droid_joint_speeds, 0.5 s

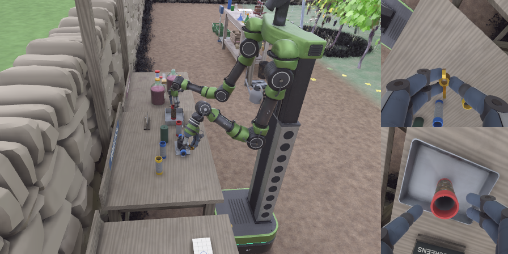R joints 28 16 83 -25 -66 -140, 536 -516 954, 0 0 -100, -42 91 0, 61, tips 0 -40 145, 12 39 146, -12 39 147. L joints -9 1 125 -26 -94 -147, 482 203 1088, 0 0 -100, 84 54 0, 5, tips 0 14 144, 12 -9 146, -12 -7 146. Torso joints 774. Base. Camera 648 1375 2016, -11 -82 -56, -99 11 4

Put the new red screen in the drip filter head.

[-0.30, -0.25, 0.58, 0.09, -0.27, -0.23, 0.51, 0.000, 0.000, 0.000, 0.000, 0.000, 0.000, 0.000, 0.000, 0.000, 0.00, 0.00, 0.00, 0.00, 0.00, 0.00, 1.00, 0.000, 0.000, 0.000, 0.000, 0.000, 0.000, 0.000, 0.000, 0.000, 0.000, 0.000, 0.000, 0.000]
